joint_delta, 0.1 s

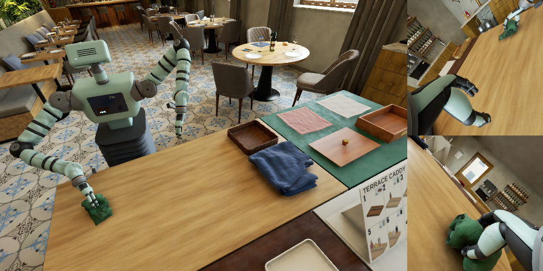R joints 51 53 -71 107 5 -44 93, 536 -111 28, 40 20 -90, 81 39 44, 39, tips 13 13 105, 18 65 105, 4 65 105. L joints 27 137 -50 143 72 -10 46, 325 361 181, 0 0 -100, -96 29 0, 48, tips 12 -9 105, 18 -70 105, 4 -70 105. Torso joints 243. Base. Camera 1218 313 853, -77 16 -62, 25 97 -6

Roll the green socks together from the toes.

R492496505497483502503504t500499500i500501500m500502500 L500500500500500500500501t500500500i500499500m500500500 B500500500
